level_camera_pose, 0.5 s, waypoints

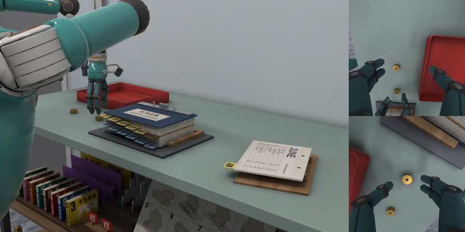R -240 358 1351, 0 100 0, -20 0 -98, 58, tips 0 -38 146, 12 37 147, -12 37 147. L -360 282 1503, -1 100 0, 64 1 77, 94, tips 0 56 146, 12 -55 147, -12 -55 147. Base. Camera 406, 0 28 96, 100 -1 0
R440589588500600500480500402058t500500500i500500500m500500500 L410570626499600500564501577094t500500500i500500500m500500500 B500500500

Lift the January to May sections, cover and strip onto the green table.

R454570573499600501479500402095t500482500i500518500m500519500 L419567606502600498565500576095
